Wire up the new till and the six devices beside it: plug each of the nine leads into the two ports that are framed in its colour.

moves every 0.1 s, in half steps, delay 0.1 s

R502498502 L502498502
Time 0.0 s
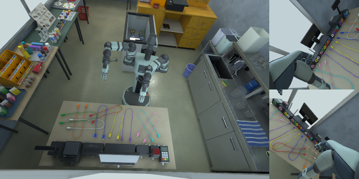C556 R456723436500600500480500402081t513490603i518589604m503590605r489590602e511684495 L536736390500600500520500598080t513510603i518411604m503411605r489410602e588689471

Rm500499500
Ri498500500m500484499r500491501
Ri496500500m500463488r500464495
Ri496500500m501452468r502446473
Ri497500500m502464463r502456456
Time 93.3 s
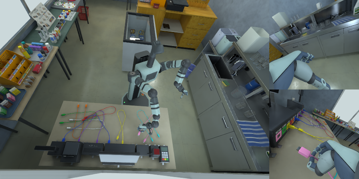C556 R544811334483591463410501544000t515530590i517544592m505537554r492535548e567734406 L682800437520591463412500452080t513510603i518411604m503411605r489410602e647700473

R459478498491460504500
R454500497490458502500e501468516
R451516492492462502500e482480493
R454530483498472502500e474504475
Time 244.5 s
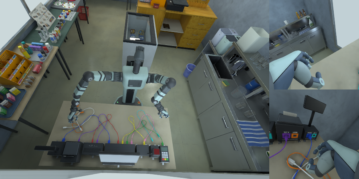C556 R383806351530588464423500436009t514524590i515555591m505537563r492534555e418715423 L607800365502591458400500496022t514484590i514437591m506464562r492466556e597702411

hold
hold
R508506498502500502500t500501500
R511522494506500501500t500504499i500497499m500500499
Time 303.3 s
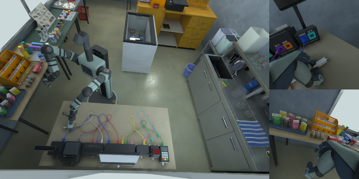C556 R288799446478591464414500551022t513515591i514563592m505537563r492533556e320701481 L361834344456590492483501599011t515478590i514444591m506464562r492466556e417740398

Lt499500501
hold
L502504502i499499501
L502502502t499499501i500501501
Lt500495501i501504501
L502502502t500495500i501505500
Li501505500
Li500505500
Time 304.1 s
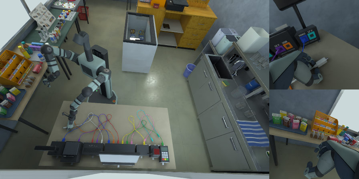C556 R288799446478591464414500551022t513515591i514563592m505537563r492533556e320701481 L361834344456590492483501599005t515474590i515448592m506464562r492466556e417740398

Li500505500
Lt499499500i500505500
Lt499498500i500505500
Lt499497500i500505500
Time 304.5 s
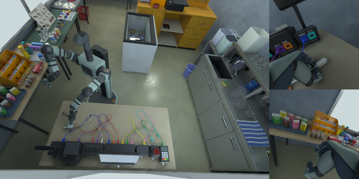C556 R288799446478591464414500551022t513515591i514563592m505537563r492533556e320701481 L361834344456590492483501599001t515472590i516454592m506464562r492466556e417740398

Lt499499500i500501500
Lt500498499i501503498r500500499
Lt501493497i502507496m500500498r500500497
L502500502t501490495i502510494m500500497
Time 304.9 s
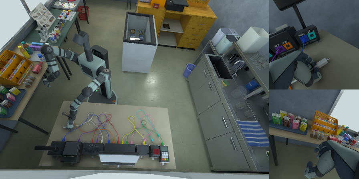C556 R288799446478591464414500551022t513515591i514563592m505537563r492533556e320701481 L361834344456590492483501599000t515471590i517455591m506464562r492466555e417740398

L502492502
L502484502t500492497i500507496m500500497r500500498
L500470502t500495499i500505498m500500497r500500498
L500460502t500496499i500504498r500500498
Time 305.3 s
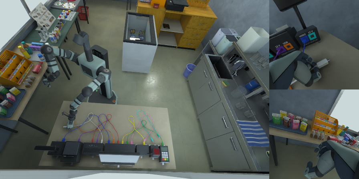C556 R288799446478591464414500551022t513515591i514563592m505537563r492533556e320701481 L361831344457590492483501599000t514471590i516456592m506463558r492466552e418737399

L503464504m500500497r500500498
L502476502t501495498i501505497r500500498
Lm500500498r500500498
L500496502
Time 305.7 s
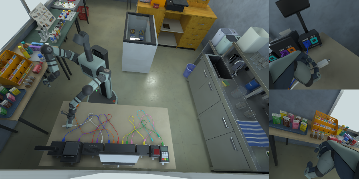C556 R288799446478591464414500551022t513515591i514563592m505537563r492533556e320701481 L361826344457590492483501599000t514471590i516456592m506463555r492466550e419733399

Lm500499499r500499499
hold
Lr500499499
Lt500502501i500497500m500500501r500500501
Lt499513504i498483503m500501504r500501504
Lt498522504i497473503m499501507r500500506
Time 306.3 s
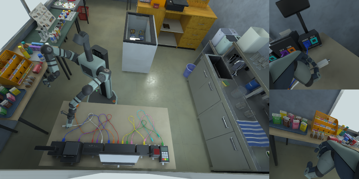C556 R288799446478591464414500551022t513515591i514563592m505537563r492533556e320701481 L361826344457590492483501599001t514472591i516454592m506463555r492465549e419733399

Li497476502m499501507r500501505
Lt499513500r500500504
hold
Li500498500
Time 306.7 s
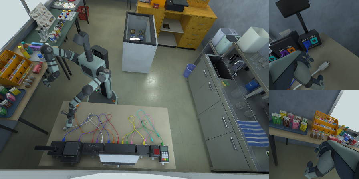C556 R288799446478591464414500551022t513515591i514563592m505537563r492533556e320701481 L361826344457590492483501599034t513493594i513428595m505464562r492466555e419733399

L502498502t500501500
L504492501
L509482502
L517464505
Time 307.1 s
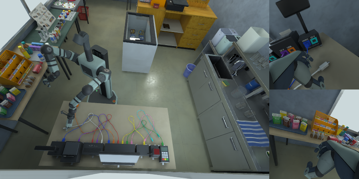C556 R288799446478591464414500551022t513515591i514563592m505537563r492533556e320701481 L361825344457590492483501599036t513494594i513427595m505464562r492466556e419733399

L526450507
L535442509
L537442509
L530454506
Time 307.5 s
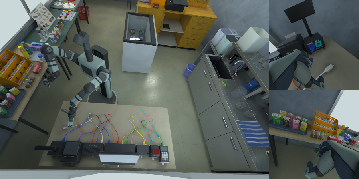C556 R288799446478591464414500551022t513515591i514563592m505537563r492533556e320701481 L367814345456590492483501599036t512494594i513427595m505464562r492466556e428721401

L521472504
L511486502
hold
hold
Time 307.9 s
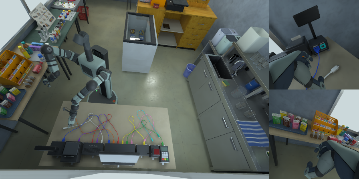C556 R288799446478591464414500551022t513515591i514563592m505537563r492533556e320701481 L371809346457590492483501599036t512494594i513427595m505464562r492466556e431718401

Lt500499498i500502498
Lt500495496i500505496
Lt501492497i501508497
Lt501490498i501510499
Lt501490499i501511500
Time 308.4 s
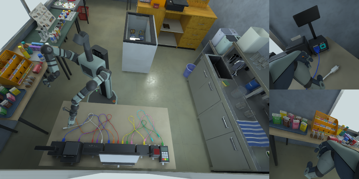C556 R288799446478591464414500551022t513515591i514563592m505537563r492533556e320701481 L371809346457590492483501599029t513490591i513432592m505464562r492466556e431718401

Lt500496500i500501500
Lt500497499i500502498m500500499r500500499
Lt500503500i500503500m500499500
Lt501500500
